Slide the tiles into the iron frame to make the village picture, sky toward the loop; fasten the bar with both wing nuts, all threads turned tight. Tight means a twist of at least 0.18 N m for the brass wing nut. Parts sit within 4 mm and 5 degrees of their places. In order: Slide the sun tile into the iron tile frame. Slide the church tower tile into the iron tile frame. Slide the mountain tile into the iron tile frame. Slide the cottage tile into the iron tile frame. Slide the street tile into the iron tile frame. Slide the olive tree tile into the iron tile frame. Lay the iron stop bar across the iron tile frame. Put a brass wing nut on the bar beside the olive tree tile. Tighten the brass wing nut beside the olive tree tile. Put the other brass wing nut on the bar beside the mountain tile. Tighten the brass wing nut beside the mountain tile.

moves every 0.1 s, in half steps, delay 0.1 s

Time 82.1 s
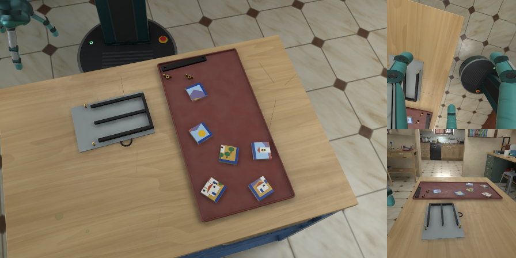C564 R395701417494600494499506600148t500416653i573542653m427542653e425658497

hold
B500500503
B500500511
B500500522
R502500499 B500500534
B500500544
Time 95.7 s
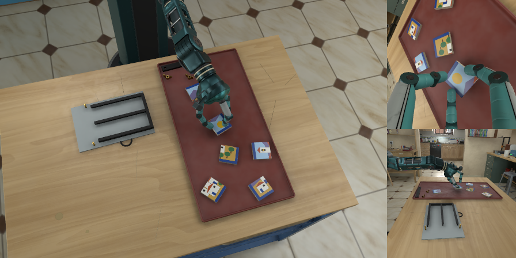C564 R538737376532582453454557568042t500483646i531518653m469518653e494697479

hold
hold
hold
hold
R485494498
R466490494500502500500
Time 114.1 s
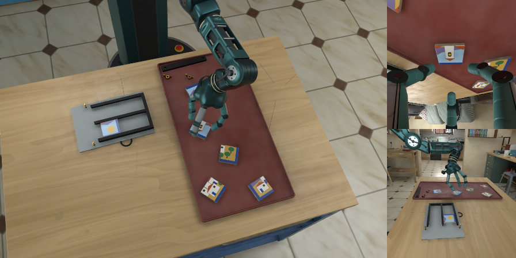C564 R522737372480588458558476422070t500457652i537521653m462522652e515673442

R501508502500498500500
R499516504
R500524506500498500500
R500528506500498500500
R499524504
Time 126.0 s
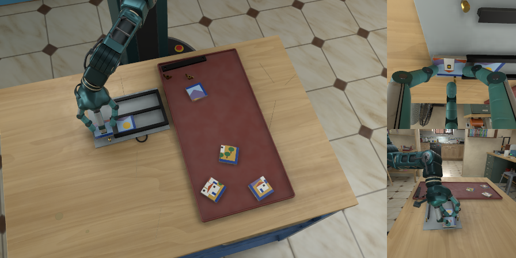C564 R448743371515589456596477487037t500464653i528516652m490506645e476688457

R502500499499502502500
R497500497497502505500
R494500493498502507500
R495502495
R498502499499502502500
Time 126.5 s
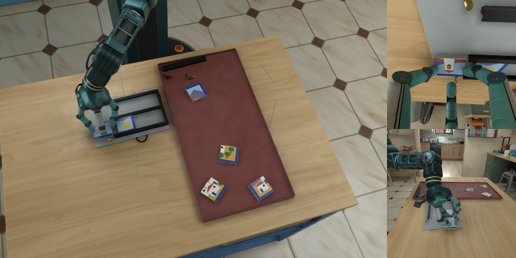C564 R447743370511588455597480486037t500464653i528516652m490506645e477688457

hold
hold
hold
hold
R502502501
R504502501
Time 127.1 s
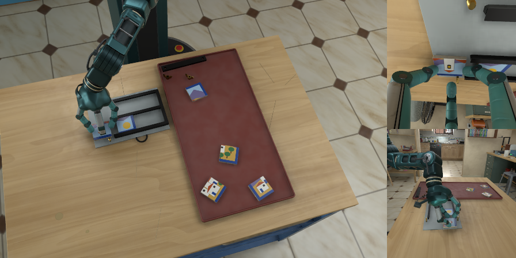C564 R447743370510588454597481485037t500464653i528516652m490506645e477688457

R511502503
R516502504
R520502507
R523502509
R520502507
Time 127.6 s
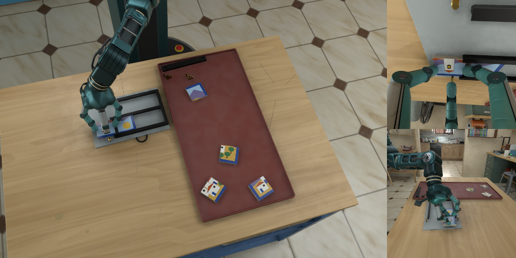C564 R450743371510588454597481485037t500464653i528516652m490506645e478689459

R514502505
R507502502
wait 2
Rt500518494i482490492m498501501
Rt500508497i493496497m488507505
Rt500497499i505503500m477513507
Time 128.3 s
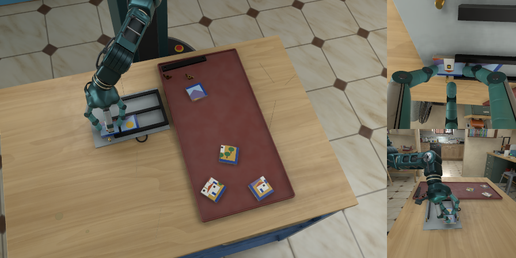C564 R453744372510588454597481485037t500464653i527516652m489506645e480690460

Rt500493500i510506501m476514506
Rt500493500i512507501
Ri513508501
Rt500499500i512507501
Ri512507501
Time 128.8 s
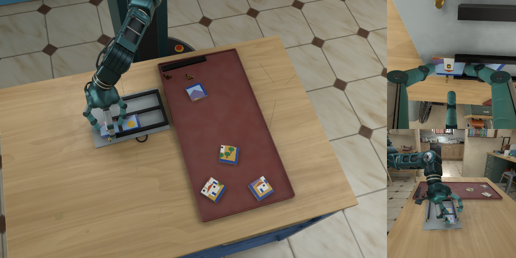C564 R453743372510588454597481485065t500456652i532519651m464521652e480690460

Ri511507501
Ri511507502
Ri511506502
Ri511506502
Ri511506502
R503504503501498496500
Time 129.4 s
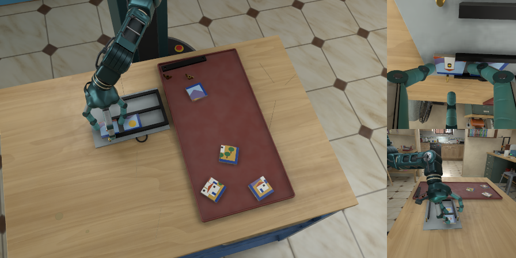C564 R452743371510588454597481485069t500457652i536521652m463521652e479690460

R504502501503498489500
R508498498506500484500
R515494500507500480500i500500499
R524496504506500484500i494496499
R533498508502500493500i492496499
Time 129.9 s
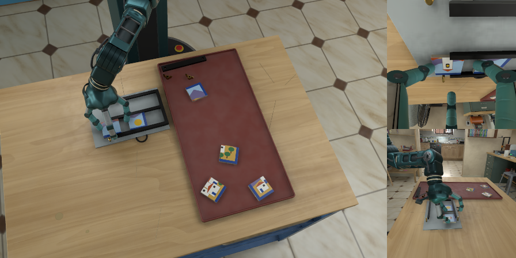C564 R455743372521588457594470485076t500457652i546526654m463521652e477689457

R540500512
R538500513
R532500510
R522500505
R511500501
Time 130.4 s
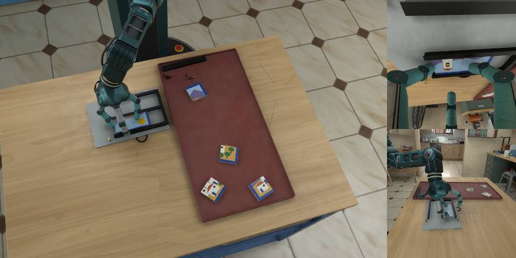C564 R464742375523588458593468484070t500457652i538522653m463521652e481691460

hold
hold
R502492501
R502482501
R512470505505492503500
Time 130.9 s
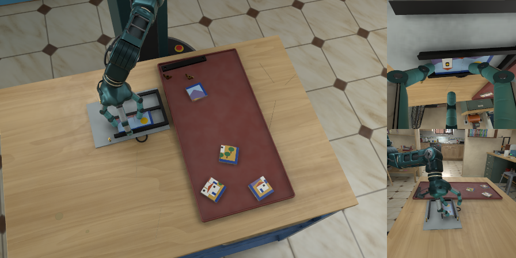C564 R466742375523588458593468485070t500457652i538522653m463521652e482691461

R524462512514482505500
R546466525525468510500
R565478535535456514500
R574492539541450514500
R577502540543450514500
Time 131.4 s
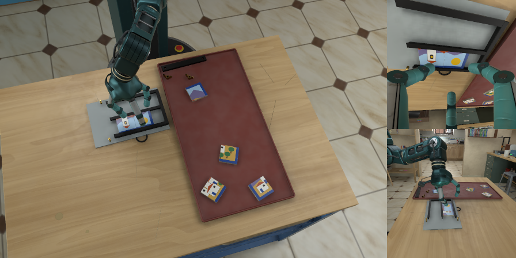C564 R475734381524595480597476501070t500457652i538522653m463521652e485689457

R577504540543450514500
R575504542542448512500
R576502544540448512500
R578500544538450513500
R578498546541450514500
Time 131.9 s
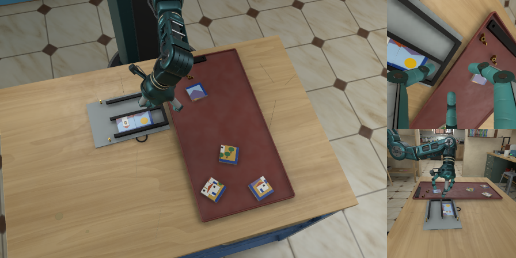C564 R496735394509596527590480540070t500457652i538522653m463521652e496685450

R578502546541450514500
R574506545538452513500
R567510543534456510500
R550508533522466507500
R530506521514478505500
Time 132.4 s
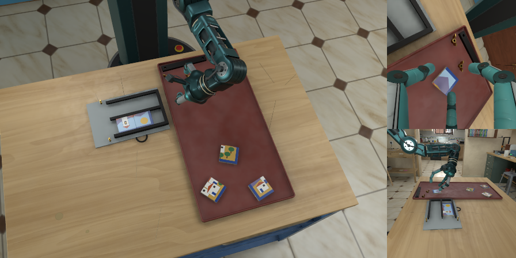C564 R515735407477579557567470568070t500457652i538522653m463521652e513678446

R513504511507490502500
R505500503
hold
hold
R499508498499502498500
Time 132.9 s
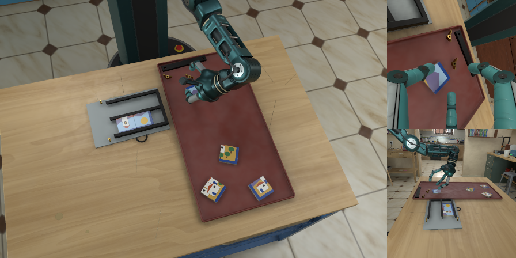C564 R519736410469574559561467573070t500457652i538522653m463521652e517676446

R499518496
R499524496501502498500
R501526498
R501520498
R501512498
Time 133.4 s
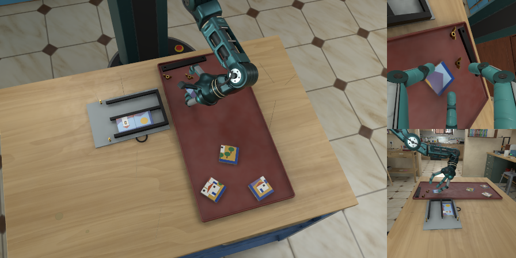C564 R519741410471574561561466571070t500457652i538522653m463521652e517674443

R500506500
hold
hold
R500502500t500505500i495497500m505497500
R500504500t500511500i490494500m509495500
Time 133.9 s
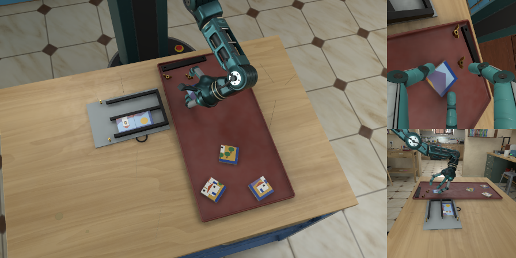C564 R519742409471574560561466571070t500457652i538522653m463521652e517673443

R500504500t500512500i489494500m510494500
Rm506496500
R500502500t500504499i494496498m507496498
Rt500511496i487493494m516491494
R500502500t500518493i480489490m524486489
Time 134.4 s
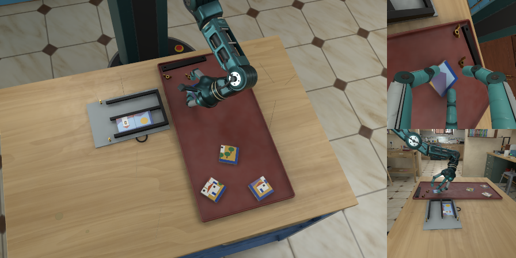C564 R519743409471574560561466571049t500467653i527515652m470518653e518673442

Rt500518493i484491492
Ri492495496
Ri499499500
hold
hold
R500496500
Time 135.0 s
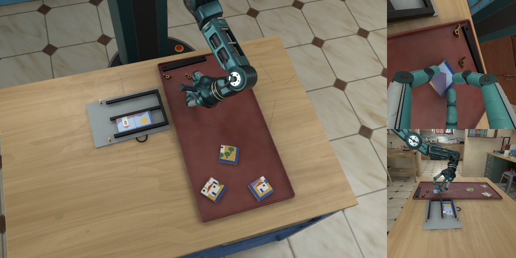C564 R519743409471574560561466571036t500467652i509505644m470517653e518673442

R500486500
R500474500
R498468501
R498472501
R500480500
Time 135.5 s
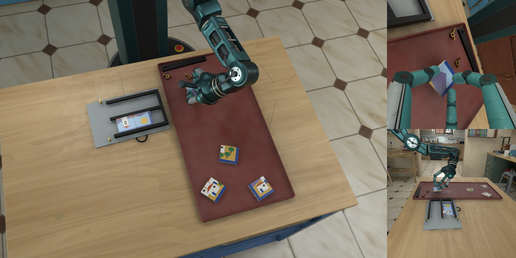C564 R519738409471575560561466572036t500467652i509505644m470517653e517675444

hold
R500498500
hold
hold
R493496496498510501500
R484494488498520499500
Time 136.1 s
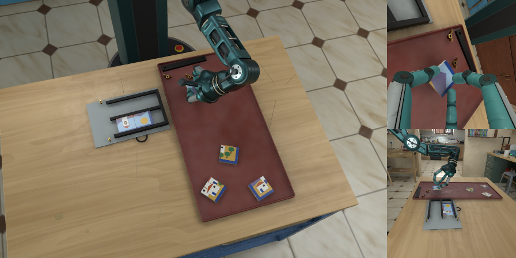C564 R519736409471574560561466571036t500467652i509505644m470517653e516675445

R471490475495534497500
R458484465493550496500
R449484462492558494500
R447486462492560494500
R449490464492564492500
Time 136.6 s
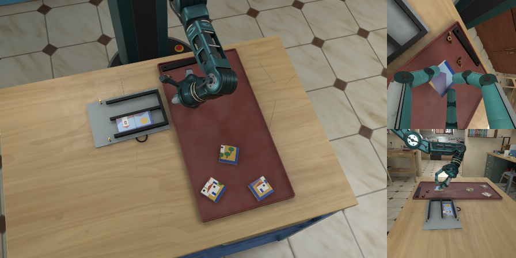C564 R511733402497578562582467546036t500467652i509505644m470517653e508671437

R451494463489564488500
R454498465489562488500
R456498464490562486500
R454500465492564486500
R454500466493564487500
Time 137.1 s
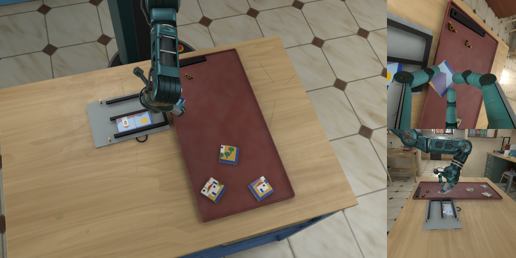C564 R499732392539581544591459496036t500467652i509505644m470517653e491668431

R455500468495564489500
R453502469495564489500
R451502469497564490500
R451502471500564492500
R450502474502564491500
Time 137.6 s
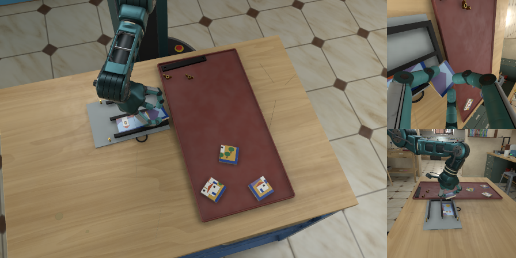C564 R487732382564577507568449447036t500467652i509505644m470517653e475668432

R450502476502564491500
R450500476504566493500
R451500478504566493500
R449500480504564491500
R450498482503564489500
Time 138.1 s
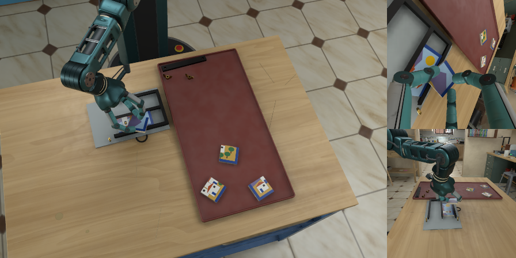C564 R473732374562572469520447417036t500467652i509505644m470517653e465671438

R447496487505564488500
R446498491508564490500
R444502498510564489500
R443506502510562489500
R444512506512558489500
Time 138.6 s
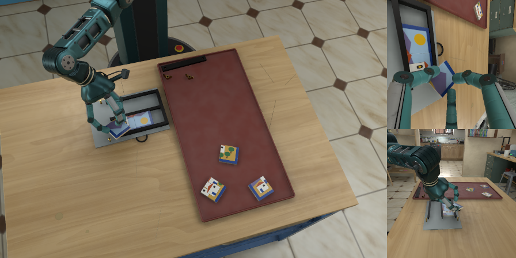C564 R458732370541570441463453419036t500467652i509505644m470517653e460677447

R449516509514552490500
R461512510513538493500
R477508508507524496500
R490504503503512497500
R496502501
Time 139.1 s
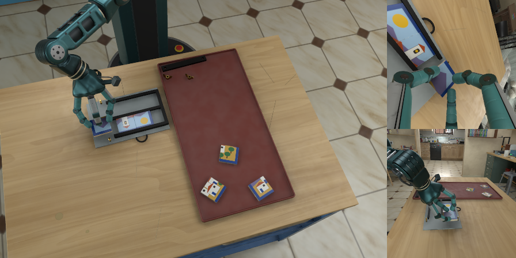C564 R445735372520574436430465438036t500467652i509505644m470517653e458680452

hold
hold
R500508500
R501518498
R501524498
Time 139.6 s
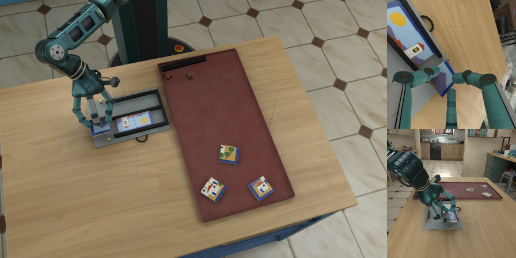C564 R445736372520574436429466439036t500467652i509505644m470517653e458680452

R500528500
R502522501
R507512502
R514506505
R516502506
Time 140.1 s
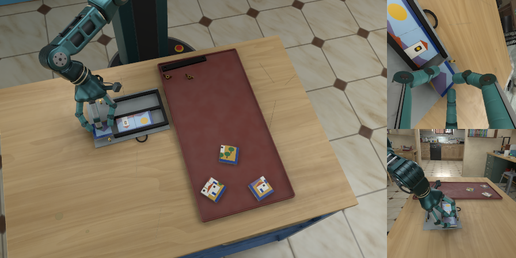C564 R446742371520574436429466439036t500467652i509505644m470517653e458679451

R520500507
R527498509
R523498510
R514498505
R507498502
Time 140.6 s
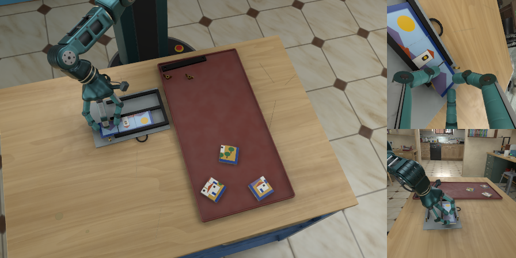C564 R451743373519574436429466439036t500467652i509505644m470518653e462683454

hold
hold
Rt500515494i503502501m522488490
Rt500505497i513507505m511494495
Rt500494500i524514508m498501499
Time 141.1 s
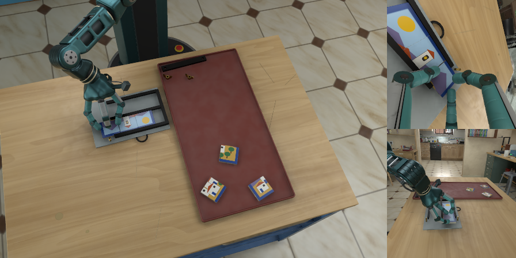C564 R451743373519574436429466439036t500467652i510506644m470518653e462683455

R501498502t500490501i525514507m493504500
Rt500490501m491505501
Rt500491501
Rt500493500m497502500
Rt500493500
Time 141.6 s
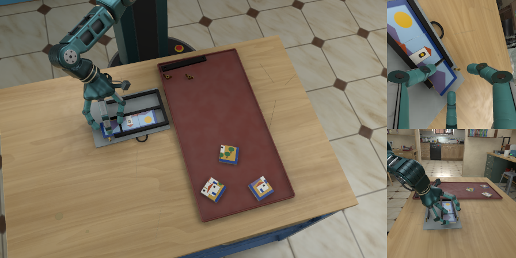C564 R451742373520574436429466439067t500459652i536521653m463521653e462683455

hold
hold
hold
R502500499501500496500t500497501
R503498497503500489500t500498501
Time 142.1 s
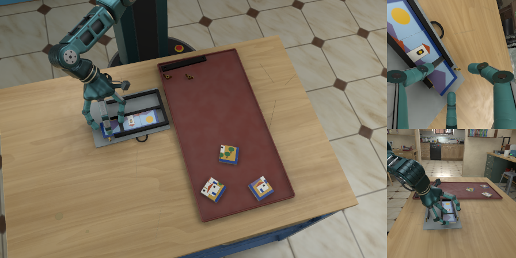C564 R451742373520574436429466439071t500455652i537522653m462522653e462683455

R505496495506500482500
R507494494507498480500t500502500
R512494499504498484500t500503500
R520496505m501500500
R525500508t500502500
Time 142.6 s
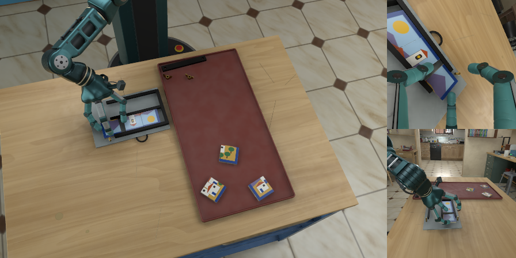C564 R453741372531573439425479437072t500454653i537522653m462522653e458678450

R525500508
R522500507
R518500506
R514500505
R509500504
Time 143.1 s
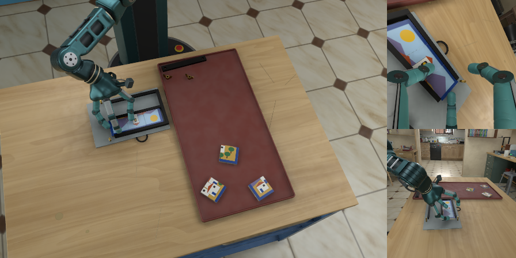C564 R459741374531573440425480437070t500456653i537522653m462522653e462682454

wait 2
R502502499
hold
R502500499m502499500
R502494499
R504482499
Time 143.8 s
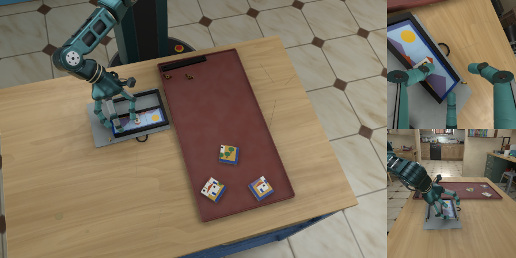C564 R460741375531573440425479437071t500456653i537522653m462522653e463683454

R514466492
R529454484498498501500
R556450471496494499500m500500499
R583452460496492499500m499500500
R594450455496492499500
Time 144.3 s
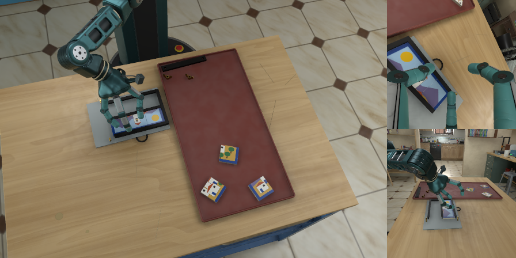C564 R470730370533572439427479435069t500456653i537522653m463521652e466684454

R596448454494490500500
R594448455494490500500
R594448455494492500500
R594448457494492500500
R596448456492492500500
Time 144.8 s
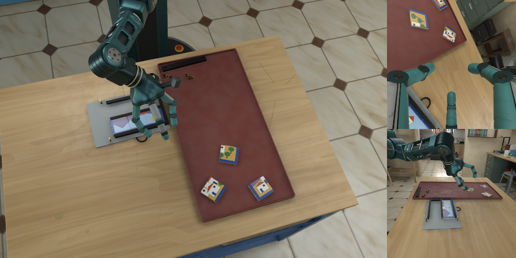C564 R496716357537570438432475431070t500456653i537522653m462522653e476681446

R596448456492494500500
R596446456492494500500
R595446459494492500500
R597446460494492500500
R597446460492494502500
